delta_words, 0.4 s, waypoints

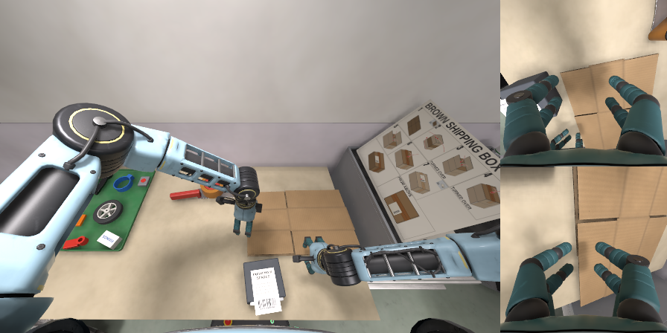R 212 685 185, -1 93 38, -2 -38 93, 32, tips 19 -24 131, 19 24 131, -19 24 130, -19 -24 131. L -15 608 268, -1 100 -1, 20 1 98, 69, tips 19 43 131, 19 -43 131, -19 -43 131, -19 43 131. Base. Head 0 50. Camera 753, 0 76 65, 100 0 0

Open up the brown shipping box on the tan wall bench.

R right 0 open 1t500499500i500501500r500500500 L right 41 down 72 near 16 tipaway 1 ccw 12 open 1t500500500i500500500m500500500r500500500 B500500500
